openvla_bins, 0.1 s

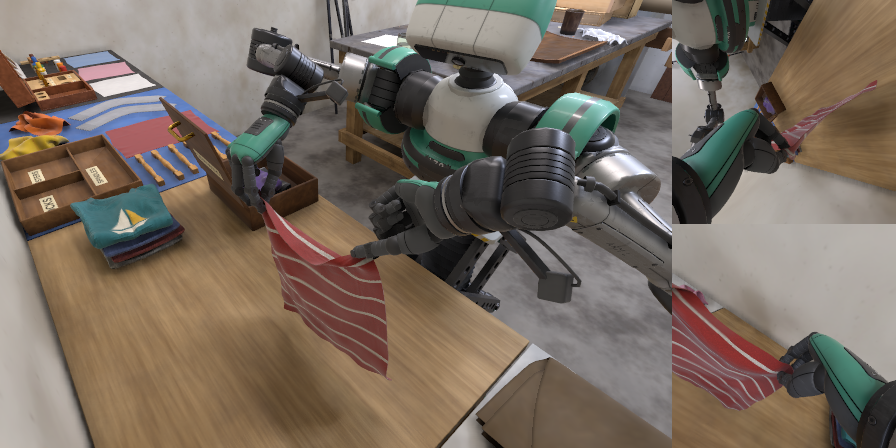R -119 -35 613, 0 91 42, -67 31 -67, 0, tips 14 46 122, 21 56 125, 3 48 121, -10 43 56, -22 42 51. L 34 39 465, -81 47 35, -24 28 -93, 0, tips 7 -45 122, 17 -48 124, 6 -45 63, -10 -43 56, -22 -42 51. Base. Camera 641, 0 -78 -63

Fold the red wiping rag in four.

128 126 127 132 123 131 0 128 128 128 128 128 128 128 128 128 128 128 128 128 128 128 129 133 131 124 133 132 0 128 128 128 128 128 128 128 128 128 128 128 128 128 128 128 128 128 128
